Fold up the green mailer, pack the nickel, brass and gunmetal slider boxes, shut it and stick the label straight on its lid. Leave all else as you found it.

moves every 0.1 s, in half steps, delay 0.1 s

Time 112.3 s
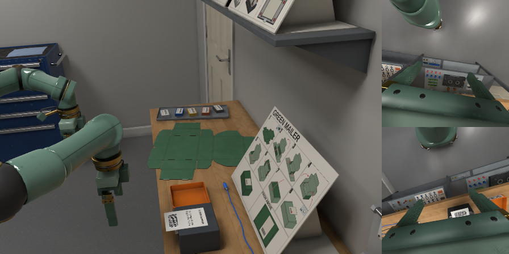C526 R449643430501600501492500600110e423580363 L399645514501600501492500600110e342593559

hold
R500492500e499486504 L498492500
R500476498e493454505 L498478500e498476500
R498460498e489430508 L498462500e498460498
R498450498e487424508 L498452498e498454498
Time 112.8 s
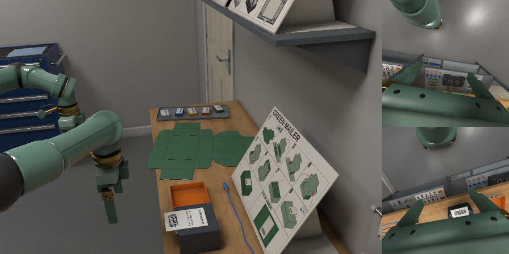C526 R449638430501600500492500600110e422571364 L399641514501600501492500600110e342588559

R498450500e488430510 L500450498e500454498
R502458500e490440510 L502456500e500456498
R502472500e491456508 L500472500e500466498
Re494476503
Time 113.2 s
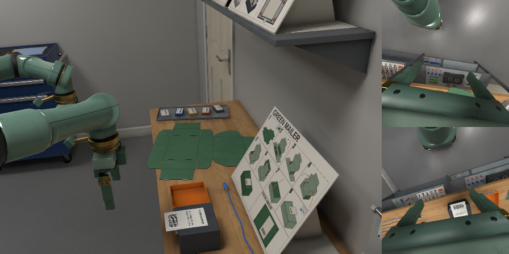C526 R449629430501600500492500600110e419558367 L399632514501600501492499600110e342579559

hold
hold
hold
hold
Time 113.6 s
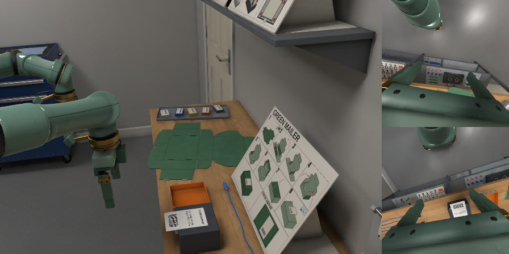C526 R449629431501600501492500600110e419557367 L399632514501600501492500600110e342578559

hold
R496500503502500500500 L500498500
R491504508507502503500
R484506515512504508500e501504494
R476508525518504511500e501500494
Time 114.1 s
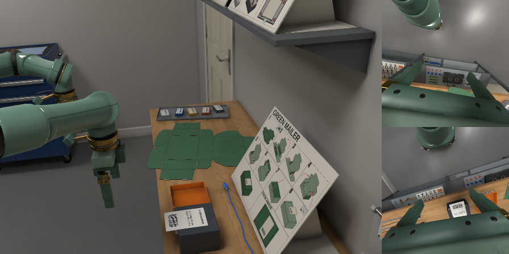C526 R448630432499600504493496600110e419558366 L399632514501600500492500600110e342578559

R467508534525506514500e502506486
R461504543529510517500e503514483
R456500550536514520500e502512479
R453494557541520525500e502514475
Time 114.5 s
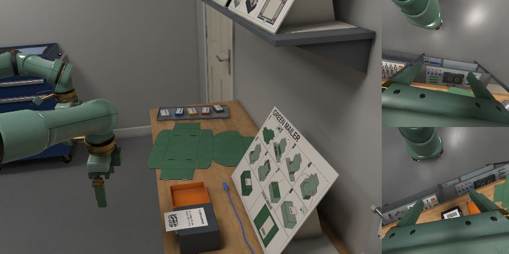C526 R442631438490598519499480598110e420559364 L399632514501600500492500600110e342579559

R452482561546526531500e501516469
R456472564549532534500e500520465
R464462563549538538500e500522464
R476452559550546542500e500526464
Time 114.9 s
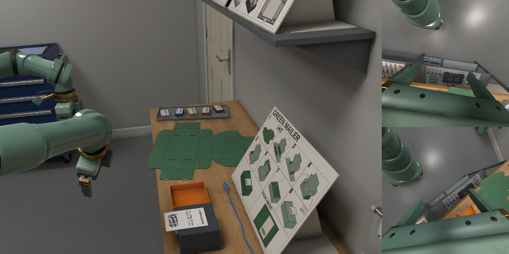C526 R431627453476579556528450582110e420563357 L399632514501600500492500600110e342579559

R492446550549554546500e497526458
R511444539545562549500e497530462
R530450523540568554500e495530458
R548462506534574557500e492532457
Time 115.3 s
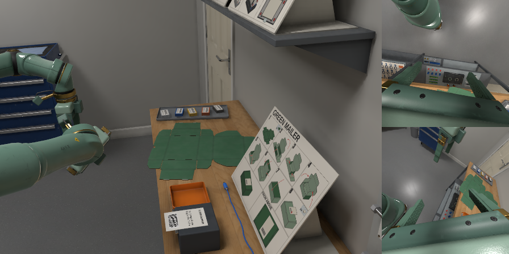C526 R430617463482551584567444548110e420567351 L399632514501600500492500600110e342578559

R562478485528578558500e490530455
R567500464522580559500e491528459
R565526444515580560500e489528461
R556550425505578562500e487526462
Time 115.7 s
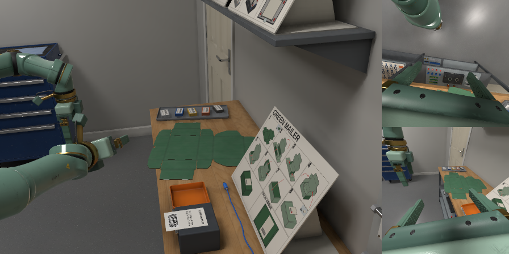C526 R442612460516531594597477491110e418572342 L399632514501600500492500600110e342579559

R541568412496576560500e485528460
R521582401488572557500e483528462
R500590392481566556500e484520466
R481592390479560552500e484516468
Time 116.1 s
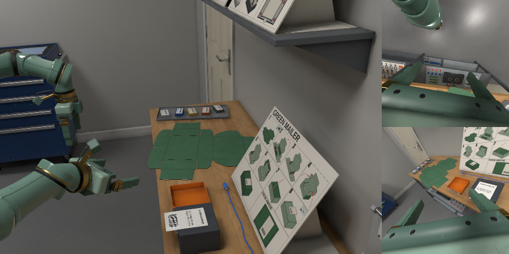C526 R452628440550550571573521435110e414579332 L399632514501600500492500600110e342578559

R463588391474554549500e485518472
R447578394471546546500e485514474
R438568399469538542500e488510478
R434554410470532538500e489508482
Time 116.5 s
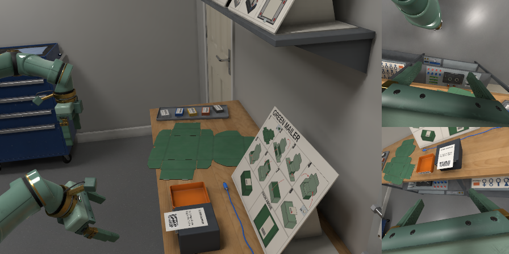C526 R445644419549575544538527412110e411582327 L399632514501600500492500600110e342579559

R433542420473526533500e489508484
R439532429475520529500e491504485
R447524440478514524500e492506489
R458516455481510518500e494506491
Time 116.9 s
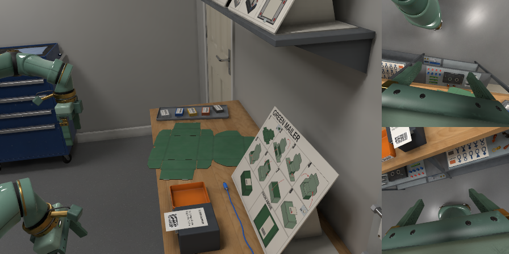C526 R430655400533593517513513402110e408584321 L399632514501600500492500600110e342579559

R468510467486506513500e495504495
R478506479492504510500e497502496
R490502490
hold
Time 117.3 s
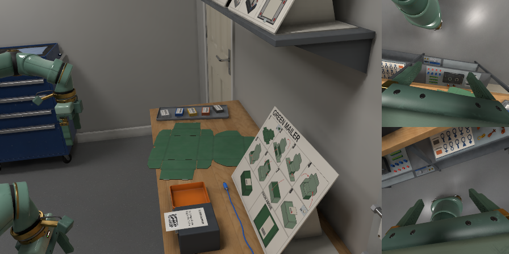C526 R424657394526596508508506400110e407585320 L399632514501600500492500600110e342579559

hold
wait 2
L500500498500502500500
L501502496500506500500
L506508489498516498500
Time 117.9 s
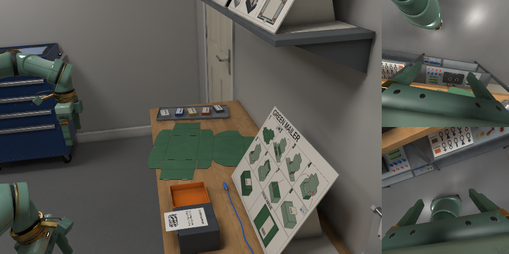C526 R424657394525596507508506400110e407585320 L399632514501600500493500600110e342579559

L509514482498526498500e514510498
L514518475497536496500e521512494
L518520466495548495500e523516494
L519524460495558495500e529522491
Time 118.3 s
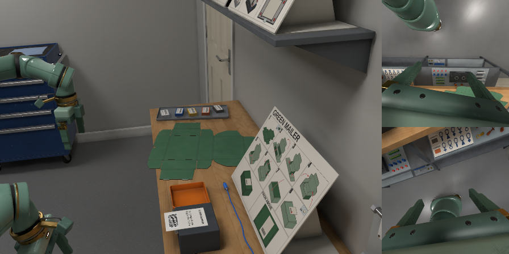C526 R424657394525596507508506400110e407585320 L402635510502600498516501599110e347582557

R498500500 L520526452497568494500e538524487
L523528445499576492500e544524484
L526528439498582488500e548522482
L525528435500590488500e551520479
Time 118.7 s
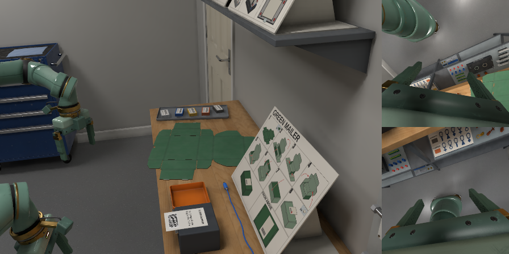C526 R424657394525596507508506400110e407585320 L407642499505600495564501577110e356588554

L525528435504596485500e554516474
L523528433505598485500e556508474
L521526431507600484500e560506469
L519522436511602482500e557504468
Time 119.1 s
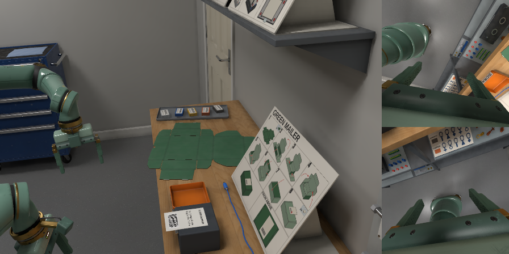C526 R424657394525596507508506400110e407585320 L412647486509599493597493524110e366590549

L516520438513602483500e555498468
L514520443515600483500e555492464
L514518451515594483500e549488465
L511516458518588485500e544486470
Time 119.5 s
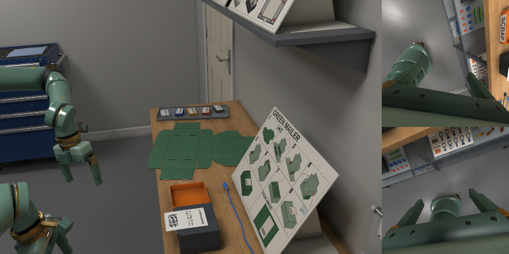C526 R424657394525596507508506400110e407585320 L416652473516599494585483450110e378590542

L508514466518580487500e539486469
L507512470516570487500e534486472
L506510477514560489500e528486475
L505506483515550491500e523488480
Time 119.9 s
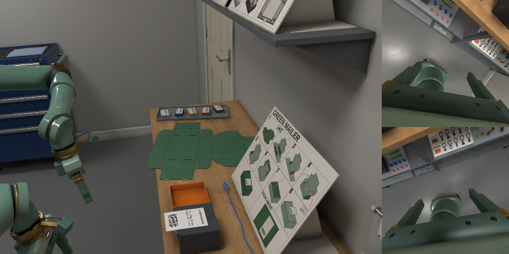C526 R424657394525596507508506400110e407585320 L418656464523597496533488406110e389586534

L504504489511538494500e517490483
L501504494508526497500e510492490
L501500496504512497500
hold
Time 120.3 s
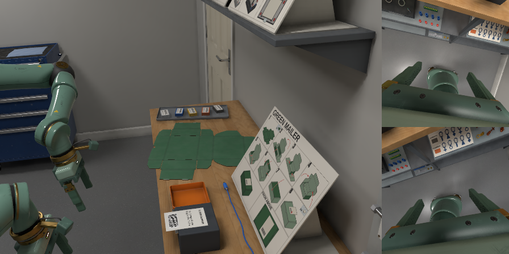C526 R424657394525596507508506400110e407585320 L419657462526597497508495400110e391584531

hold
hold
B501502500
B502507499
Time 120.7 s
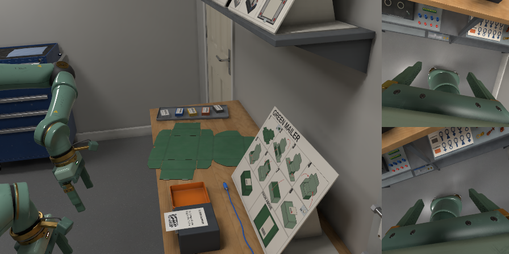C526 R424657394525596507508506400110e407585320 L419657461526596497508495400110e391584531

B503514498
B504520498
B506526497
B508531496
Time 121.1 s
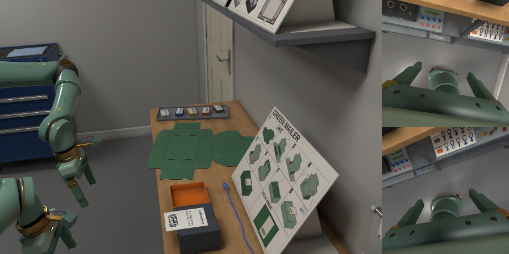C526 R425657400525596507507506400110e407585326 L420657468526596497507495400110e393584536

B509537495
B510542495
B511547495
B512552494
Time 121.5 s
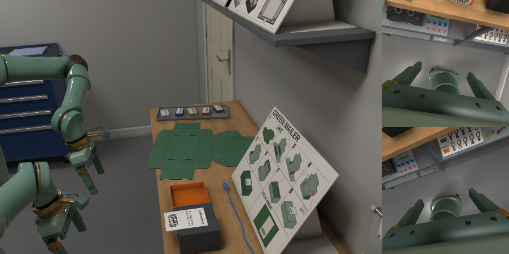C526 R428657416526596507506506400110e409585340 L424657483526596497506495400110e397584551

B514556493
B515559493
B515562493
B515565492
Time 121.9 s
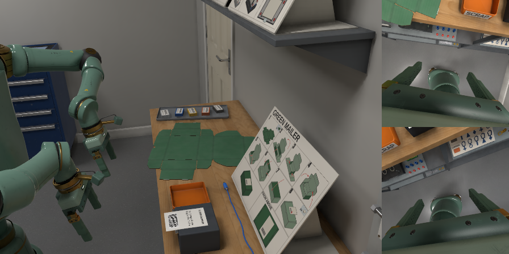C526 R433657442526596506503506400110e412585369 L430657510526597496504495400110e406584581

B516568492
B517569492
B517569492
B517570492
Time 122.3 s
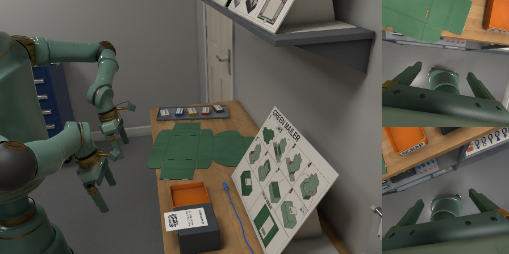C526 R438657470526596506501506400110e416585397 L438657537526596495501495400110e415584609

B517570491
B517569491
B517568492
B516567492
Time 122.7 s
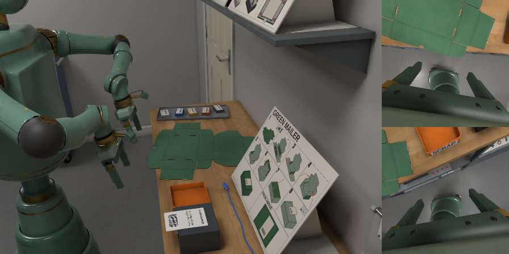C526 R444657494526596505499506400110e419585419 L445657562526596495499495400110e422584630

B515564492
B515561493
B514557494
B513553494
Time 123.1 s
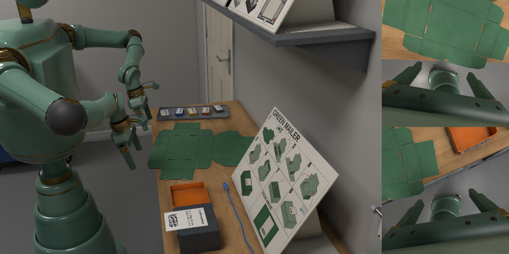C526 R450657519526596504496506400110e424585445 L453657587526596494497495400110e432584656

B512549494
B510545495
B509540495
B508534496
